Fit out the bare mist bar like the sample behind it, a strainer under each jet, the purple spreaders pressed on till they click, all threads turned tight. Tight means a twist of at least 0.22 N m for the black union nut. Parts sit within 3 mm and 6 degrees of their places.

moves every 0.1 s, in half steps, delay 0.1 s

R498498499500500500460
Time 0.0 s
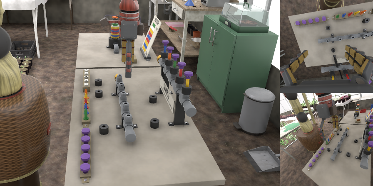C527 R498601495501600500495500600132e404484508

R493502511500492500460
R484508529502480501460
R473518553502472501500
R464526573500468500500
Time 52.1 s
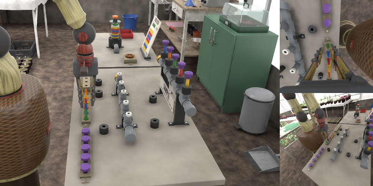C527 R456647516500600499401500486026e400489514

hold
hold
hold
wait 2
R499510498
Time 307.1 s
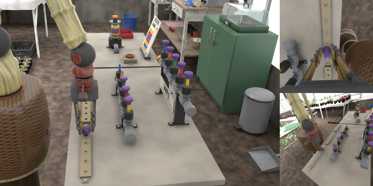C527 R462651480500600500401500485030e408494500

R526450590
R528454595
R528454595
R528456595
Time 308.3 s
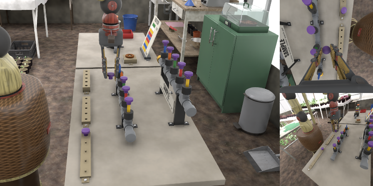C527 R480622540500600499401500485030e401487521

R528460595
R528478588
R524500579
R516524556
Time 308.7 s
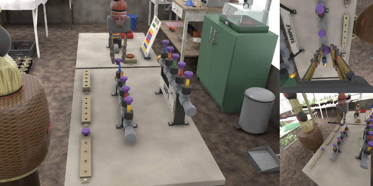C527 R486615561500600499401500485030e405487527

R510540534
R504542516
R501532504
R498520499
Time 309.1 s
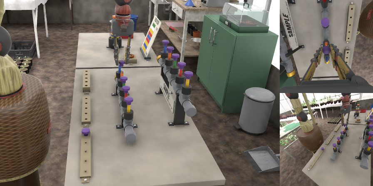C527 R489622570500600500401500485030e412491533

R497508497
R496500499
hold
R499498498
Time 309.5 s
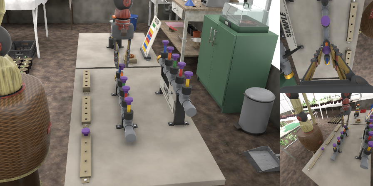C527 R488626570500600500401500485030e413492533

hold
hold
hold
hold
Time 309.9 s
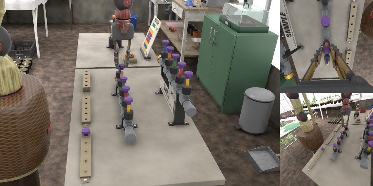C527 R489626570500600500401500485030e413492533

hold
R497496497
R497496495
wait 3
R500498494
R499500489
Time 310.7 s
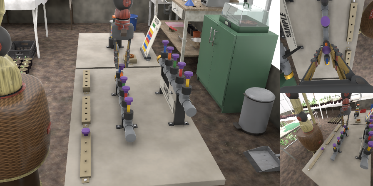C527 R488626570500600500401500485030e413492533

R499504489
R498506493
R499506498
R499508498
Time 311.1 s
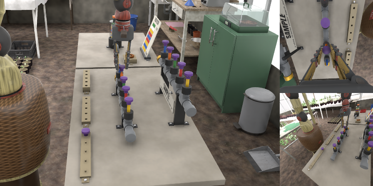C527 R489627568500600500401500485030e414493533

R499508498
R497508497
R497508497
R497508497
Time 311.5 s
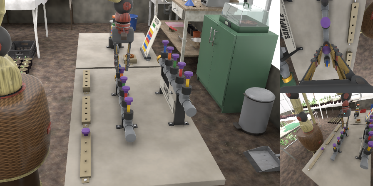C527 R489629568500600500401500485030e415493534

R497508497
R497514497
R495518497
R495524497
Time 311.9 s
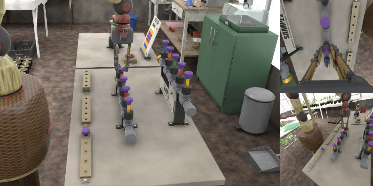C527 R489630568500600500401500485030e415494534

hold
hold
R497508495
R497494497
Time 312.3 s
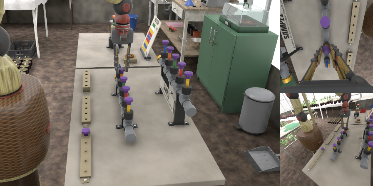C527 R489630568501600500401501485030e416494534

R497492497
R497490497
hold
hold
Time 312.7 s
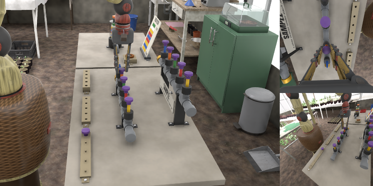C527 R489630568500600500401500485030e415494534

hold
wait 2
R497492497500500500514
R497494497
hold
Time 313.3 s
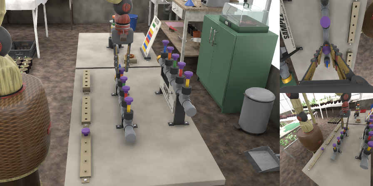C527 R489630568501600500401501485030e415494533

hold
hold
hold
hold
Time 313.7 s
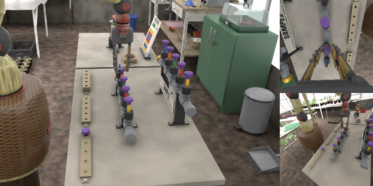C527 R488630568500600500401500485041e415493533

hold
hold
R499498498
hold
R499496498
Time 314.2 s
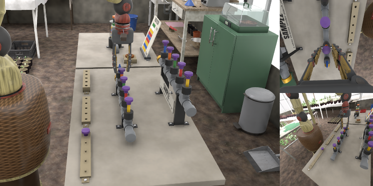C527 R489630568500600500401500485044e415494534

R499490498
R499484498
R497476497
R497470497
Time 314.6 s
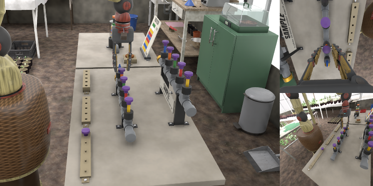C527 R489628568500600500401500485044e414493533

R497462495
R495454488
R485452465
R473456437
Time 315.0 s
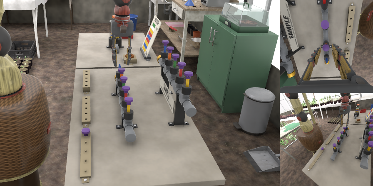C527 R488620567500600500401500485044e410491531

R463482413
R461508405
R460528402
R462532403
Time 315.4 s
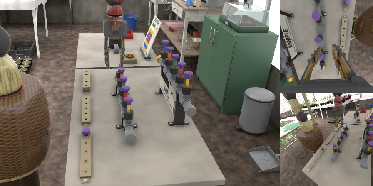C527 R481619548500600501401501485044e401486523

R460532402
R460530402
R460532402
R460532402
